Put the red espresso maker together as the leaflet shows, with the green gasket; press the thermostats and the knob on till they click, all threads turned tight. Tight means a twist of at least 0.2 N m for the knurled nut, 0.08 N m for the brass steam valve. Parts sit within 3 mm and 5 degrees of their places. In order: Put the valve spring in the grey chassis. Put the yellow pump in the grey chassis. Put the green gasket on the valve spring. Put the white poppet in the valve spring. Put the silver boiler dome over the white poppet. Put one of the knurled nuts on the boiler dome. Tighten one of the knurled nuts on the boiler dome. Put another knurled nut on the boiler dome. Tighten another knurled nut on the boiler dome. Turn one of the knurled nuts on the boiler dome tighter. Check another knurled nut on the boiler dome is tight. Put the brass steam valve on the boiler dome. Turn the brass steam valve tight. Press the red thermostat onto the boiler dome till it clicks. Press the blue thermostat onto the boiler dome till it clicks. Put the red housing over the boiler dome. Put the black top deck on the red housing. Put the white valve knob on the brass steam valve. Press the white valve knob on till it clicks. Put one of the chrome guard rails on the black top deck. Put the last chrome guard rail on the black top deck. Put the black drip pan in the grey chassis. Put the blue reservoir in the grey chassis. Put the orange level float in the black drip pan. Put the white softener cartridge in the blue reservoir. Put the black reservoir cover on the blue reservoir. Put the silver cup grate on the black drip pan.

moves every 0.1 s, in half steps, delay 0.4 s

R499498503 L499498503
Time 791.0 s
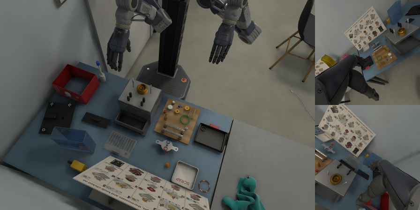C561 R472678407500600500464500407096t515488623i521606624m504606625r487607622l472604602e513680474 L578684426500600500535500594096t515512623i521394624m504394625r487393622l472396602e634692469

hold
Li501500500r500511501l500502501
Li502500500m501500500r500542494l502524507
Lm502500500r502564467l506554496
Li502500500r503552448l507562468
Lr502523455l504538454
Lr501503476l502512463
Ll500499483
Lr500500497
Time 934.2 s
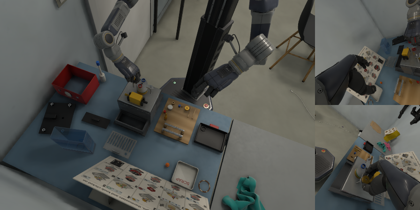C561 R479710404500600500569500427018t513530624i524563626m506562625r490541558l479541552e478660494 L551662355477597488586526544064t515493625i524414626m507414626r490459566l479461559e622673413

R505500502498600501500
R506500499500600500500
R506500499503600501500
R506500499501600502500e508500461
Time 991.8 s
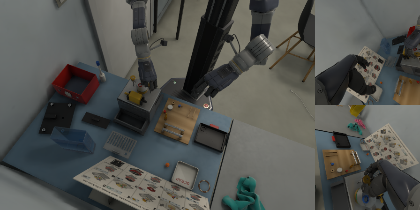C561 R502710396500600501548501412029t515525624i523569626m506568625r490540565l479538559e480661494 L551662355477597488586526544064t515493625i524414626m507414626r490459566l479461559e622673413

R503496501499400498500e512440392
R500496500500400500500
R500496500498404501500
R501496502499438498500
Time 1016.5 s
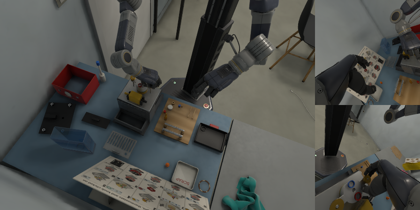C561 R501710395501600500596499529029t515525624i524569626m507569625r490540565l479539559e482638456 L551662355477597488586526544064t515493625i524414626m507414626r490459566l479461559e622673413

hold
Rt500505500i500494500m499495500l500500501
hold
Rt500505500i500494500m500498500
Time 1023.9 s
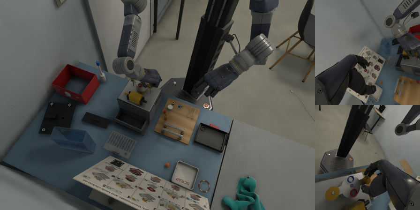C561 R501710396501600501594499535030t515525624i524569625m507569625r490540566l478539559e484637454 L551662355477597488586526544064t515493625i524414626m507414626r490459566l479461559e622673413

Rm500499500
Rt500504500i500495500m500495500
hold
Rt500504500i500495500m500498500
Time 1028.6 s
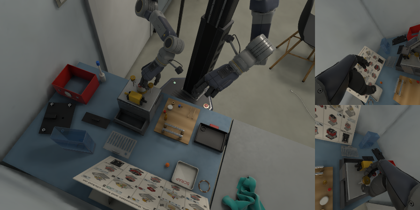C561 R503710395500600501419501441029t515525624i524568625m506569625r490541564l478540558e493668486 L551663355477596488586526544064t515493625i524414626m507414626r490459566l479461559e622673413

R498498504500406500500
R498498504499414498500
R498498504499418498500
R497498502499420498500
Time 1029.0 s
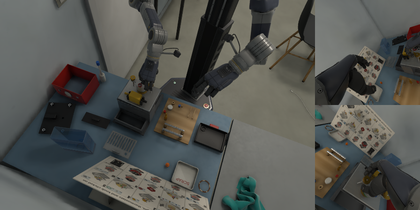C561 R503710395500600501483501402029t515525624i524568625m506569625r490540566l478540559e481662496 L551662355477596488586526544064t515493625i524414626m507414626r490459566l479461559e622673413

R498498501499418498500
R498496501499412498500
R497496499499408498500t496499500
R497498499501404497500
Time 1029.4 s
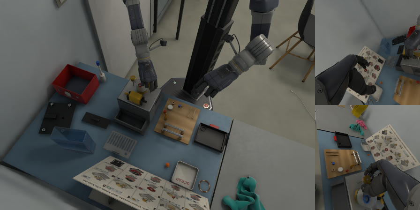C561 R502711396499600501547501412029t515525624i524568625m506569625r490540566l479540560e470650491 L551662355477597488586526544064t515493625i524414626m507414626r490459566l479461559e622673413

R500498500499400498500
R500498500499400498500t498498500e549454385
R503498501500404500500
R503498501500438500500
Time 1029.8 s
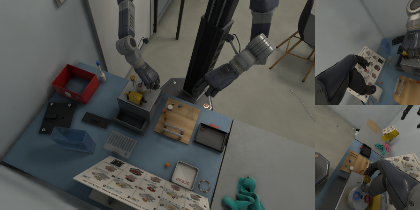C561 R501710396500600501595500470028t516526624i524568625m506569625r490540566l479540560e472644475 L551662355477597488586526544064t515493625i524414626m507414626r490459566l479461559e622673413

R504498502500478500500t500499500
R498498505t501500500
Rt501501500
hold
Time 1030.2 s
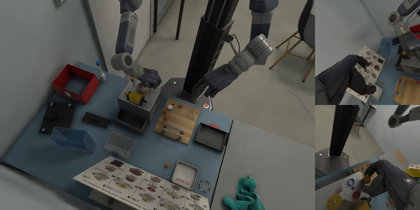C561 R502710395501600500595499531030t514524624i524568625m506569625r490540566l479540560e483636454 L551662355477597488586526544064t515493625i524414626m507414626r490459566l479461559e622673413

hold
Rt500505500i500495500m500495500
hold
Ri500495500m500495500
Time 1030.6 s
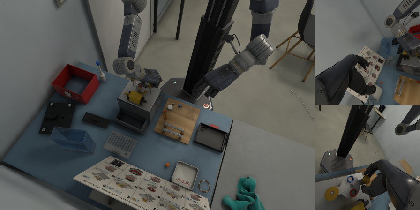C561 R501710396501600500594499535029t515525624i524568625m506569625r490540566l479540560e483636454 L551662355477597488586526544064t515493625i524414626m507414626r490459566l479461559e622673413

R500500504500502500500t500504500i499500500m500501500
R500500504500508500500t500504500i500501500
R499498503500520500500t501503499i500498499m500497499
R500500504500552500500t501506498i500494499m500494498r500500498l500500498e456518557
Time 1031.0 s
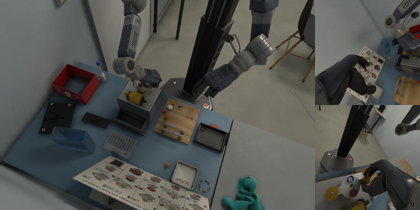C561 R502710395501600501594499535022t515529624i524565625m506566626r490540566l479540560e483636454 L552662355477596488586526544064t515493625i524414626m507414626r490459566l479461559e622673413

R501500506498584501500t502509497i499492498m500492497r500500497
R499498507500598500500i499494498m500494498l501500497
R498500505500600500500t502510497r500500497e466536602
R500500504500598500500r500500497l501500498
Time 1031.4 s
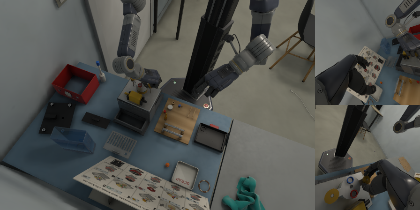C561 R502710395500600501598499522021t515530624i524565625m507566626r490540566l479540560e478638460 L551663355477597488586526544064t515493625i524414626m507414626r490459566l479461559e622673413

R501500506500596500500t502509498i499494499m499494498l500500498
R502500503500590500500r500500497l500500498e509540568
R502500503500582500500
R502500503498580501500r500501497l500501498
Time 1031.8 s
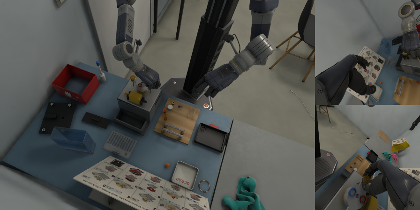C561 R502710396500600501587500451019t514531624i524564625m507565625r490540562l479540556e470646483 L551662355477596488586526544064t515493625i524414626m507414626r490459566l479461559e622673413

R503500501499582503500
R503500501501584502500
R503500501501592502500r500501498l500501498
R502500499501598502500
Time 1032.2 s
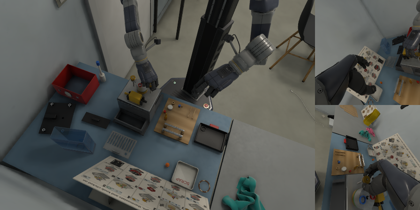C561 R502710396501600500531500405019t514531624i524563625m506565625r490540559l479540554e473654495 L551662355477597488586526544064t515493625i524414626m507414626r490459566l479461559e622673413

R500500500501600502500
R500500500501600502500r499502499e546510435
R500500500501602502500
R500498500502594503500
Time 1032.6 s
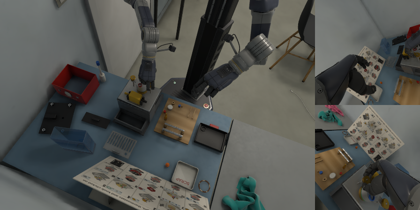C561 R503710395501600500463501407019t514530624i524563625m506564625r490541557l478541551e488666495 L551662355477597488586526544064t515493625i524414626m507414626r490459566l479461559e622673413

R500498500502558503500
R500498500499520503500
Rt503511497m500496499
hold
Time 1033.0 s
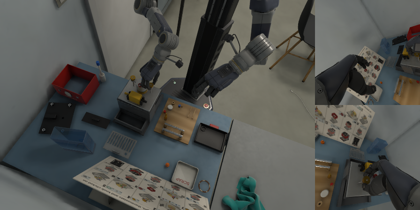C561 R503710395502600500413502450019t514530624i524562625m506564625r490543556l478542551e497667480 L551662355477597488586526544064t515493625i524414626m507414626r490459566l479461559e622673413

Rt503509498i499497499m500497499
Rt501503499i500499499m500499499
Rt500499500i500501500m500501500
Rt500498500i500502500m500502500
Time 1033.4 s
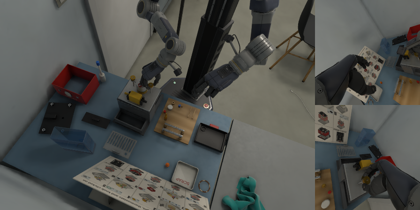C561 R503710395501600500406500465019t514529624i524562625m506564625r490543556l478542551e498667477 L551662355477597488586526544064t515493625i524414626m507414626r490459566l479461559e622673413

R499500503500498500500t500497500i500503500m500503500
R500500504500492500500t500497500i500504500m500504500
R500500504500480500500m500502500e487500514
R500500504500448500500t501499500i500503500r500499502l500499501
R500500504500416500500r500499504
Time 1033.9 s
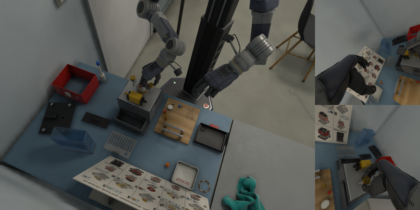C561 R502710394500600500407500464024t513527624i524564625m506566625r490543556l478542551e498667477 L551662355477597488586526544064t515493625i524414626m507414626r490459566l479461559e622673413

R499498507500404500500l500499503e466504574
R499498507500402500500r500497504
R500498504499400498500r500497504l501499506e442474544
R499498503499400498500r500498504
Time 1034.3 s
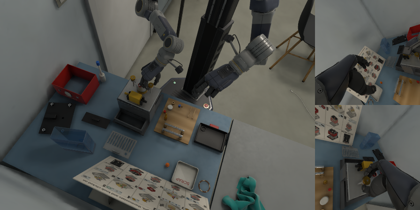C561 R503711395500600501427501432029t514525624i524568625m506568625r490542558l478541552e494668487 L551662355477596488586526544064t515493625i524414626m507414626r490459566l479461559e622673413

R498500504499406498500t501500500
R498500504499414498500r500500502l500500502
R498498504499418498500r500501501
R499496503499418498500r500501501
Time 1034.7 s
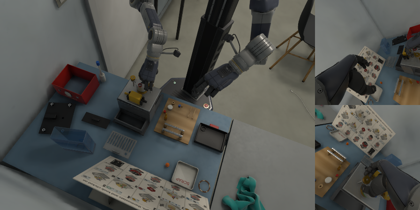C561 R503710395500600501494501400029t514525624i524568625m506568625r490539563l479540557e482663496 L551662355477596488586526544064t515493625i524414626m507414626r490459566l479461559e622673413

R498496501499416498500r500501501
R498496501500410500500
R497498499499406498500t496498500
R496498498501402497500t494497501
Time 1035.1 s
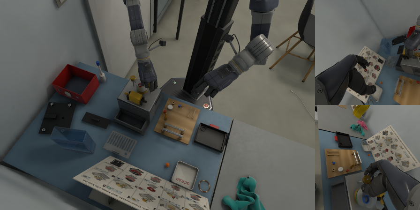C561 R502711396500600500556501417028t517525624i524568625m506568625r490540565l478540559e471651491 L551662355477597488586526544064t515493625i524414626m507414626r490459566l479461559e622673413

R494498497499400498500t490496501e533454384
R493498492497400499500t487494501
R497498490498408501500t484492501
R503498498502446499500t492495500
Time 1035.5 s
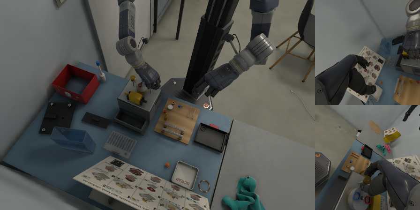C561 R502711397500600501596500473025t524529623i524568625m506569625r490540566l478540559e473645474 L552662355477596488586526544064t515493625i524414626m507414626r490459566l479461559e622673413

R505498502502482499500t496497500
Rt504501500
Rt506502500
hold
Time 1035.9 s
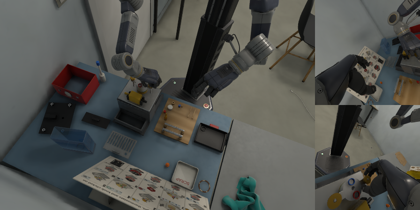C561 R501711395500600500595500532030t511524624i524568625m506569625r490540566l478540559e483637455 L551663355477597488586526544064t515493625i524414626m507414626r490459566l479461559e622673413

Rt503502500m500499500
R501498502t501506500i499496500m500495500
hold
Rt500505500m500495500
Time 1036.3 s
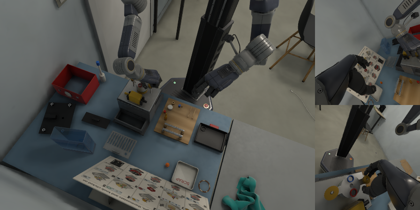C561 R501710395501600500594499535030t514524624i524568625m506569625r490540566l478540559e483636454 L551662355477596488586526544064t515493625i524414626m507414626r490459566l479461559e622673413

Rt500504500i500501500m500500499
Rt500501499i501500500m500498499
Rt501505498i500498499m500496498r500500499l501500499
Rt501509497i499495499m500493498r500500497l501500497
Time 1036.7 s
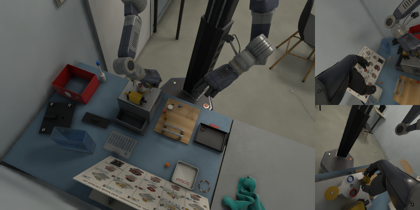C561 R502710395501600501594499535022t515529624i524566625m506566626r490540566l478540559e483636454 L551663355477597488586526544064t515493625i524414626m507414626r490459566l479461559e622673413

Rt501507498i499496499m500494498
Rr500500497
Rr500500497l500500498
R500498504500506500500l500500498
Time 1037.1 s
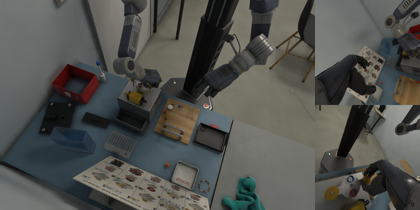C561 R501710395501600500594499535020t515530624i524565625m506566625r490540564l479540558e484636454 L551662355477597488586526544064t515493625i524414626m507414626r490459566l479461559e622673413

R500498504500512500500r500500497l500501498
R500498504500538500500t501507498r500501497l501501498
R500500504500574500500l500501498e446528579
R498500505498594501500r500501498l500501498
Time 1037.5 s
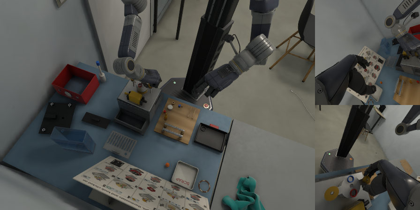C561 R502710395500600501594499533020t515530624i524565625m506565625r490540561l479540555e483637454 L551662355477597488586526544064t515493625i524414626m507414626r490459566l479461559e622673413

R501500506498598501500t500508498m500494498r500501498l500500498
R500500504500598500500t500509498i499496499l500501498e473534598
R500500504500598500500t501509498m500493498r500501499
R502500503500594500500r499501499e508542576
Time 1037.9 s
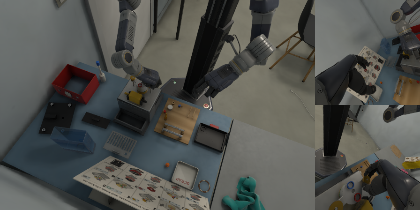C561 R502710396500600500597500476020t515531624i524565625m506566625r490541558l478541552e473642470 L551662355477596488586526544064t515493625i524414626m507414626r490459566l479461559e622673413

R501500502500588500500r499502499
R501500502500584500500
R501500502500584500500e542548529
R501500502501586502500
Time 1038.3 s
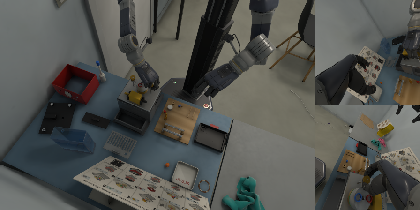C561 R502710396501600501556500417019t515531624i523564625m506565626r490542556l478542551e471651490 L551662355477597488586526544064t515493625i524414626m507414626r490459566l479461559e622673413

R500500500501592502500
R502500499501598502500
R500500500501600502500e560530459
R497500499501600502500
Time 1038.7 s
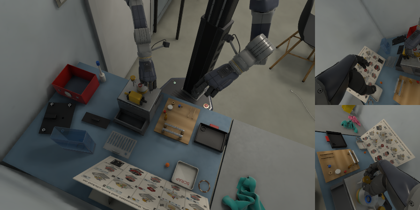C561 R503710395501600501494501400019t515531624i523564625m506565626r490543556l478542551e480661497 L551662355477597488586526544064t515493625i524414626m507414626r490459566l479461559e622673413

R497500499501602502500
R500500500501598502500e528484411
R500498500501566502500t505511497i500499500
R501498502501526502500
